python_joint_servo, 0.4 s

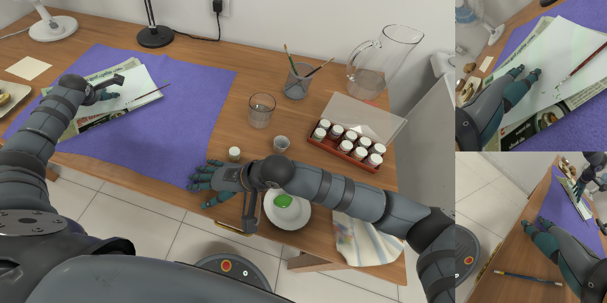R joints 55 21 -87 110 55 -59 0, 298 86 744, 2 -6 -100, 4 100 -6, 49, tips 69 88 87, 35 146 93, 6 157 98, -23 148 93, -49 124 82. L joints 25 58 -15 58 36 -55 36, 450 581 736, -4 1 -100, -67 -74 2, 50, tips 69 -88 87, 35 -147 93, 4 -160 93, -23 -148 93, -49 -124 82. Torso joints 654. Camera 119 25 1280, 50 17 -85, 32 -95 0
right.servo_j([0.965, 0.364, -1.512, 1.922, 0.958, -1.024, -0.005])
right.gripper.move(0.049)
right.move_thumb(0.069, 0.088, 0.087)
right.move_index(0.035, 0.146, 0.093)
right.move_middle(0.006, 0.157, 0.098)
right.move_ring(-0.023, 0.148, 0.093)
right.move_little(-0.049, 0.124, 0.082)
left.servo_j([0.435, 1.006, -0.270, 1.013, 0.635, -0.965, 0.632])
left.gripper.move(0.050)
left.move_thumb(0.069, -0.088, 0.087)
left.move_index(0.035, -0.147, 0.093)
left.move_middle(0.004, -0.160, 0.093)
left.move_ring(-0.023, -0.148, 0.093)
left.move_little(-0.049, -0.124, 0.082)
torso.move(0.654)

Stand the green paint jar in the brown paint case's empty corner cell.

right.servo_j([0.969, 0.356, -1.517, 1.912, 0.961, -1.041, -0.002])
right.gripper.move(0.046)
right.move_thumb(0.068, 0.088, 0.087)
right.move_index(0.034, 0.145, 0.094)
right.move_middle(0.006, 0.150, 0.106)
left.servo_j([0.444, 1.003, -0.272, 1.005, 0.636, -0.966, 0.627])
left.gripper.move(0.048)
left.move_thumb(0.068, -0.088, 0.087)
left.move_index(0.034, -0.146, 0.094)
left.move_middle(0.006, -0.156, 0.098)
